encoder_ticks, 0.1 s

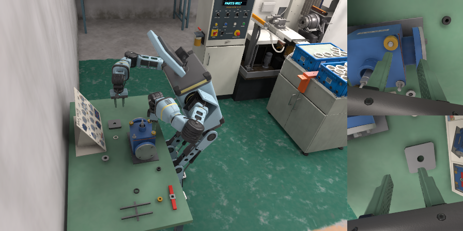R joints 122 19 -90 90 -83 92 -18, 499 -48 215, 0 0 -100, 100 -1 0, 38. L joints 146 64 -102 137 111 -91 51, 326 253 256, 1 -1 -100, 36 93 -1, 38. Torso joints 427. Base. Camera 638 1457 1357, -26 -73 -63, -96 28 8
3437,2259,1025,3073,1109,3098,1845,38,3710,2778,883,3609,3311,1018,2627,38,427,0,0,2048

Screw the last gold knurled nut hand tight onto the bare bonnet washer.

3436,2257,1024,3068,1109,3098,1842,38,3708,2777,883,3604,3310,1018,2623,38,427,37,6,2048
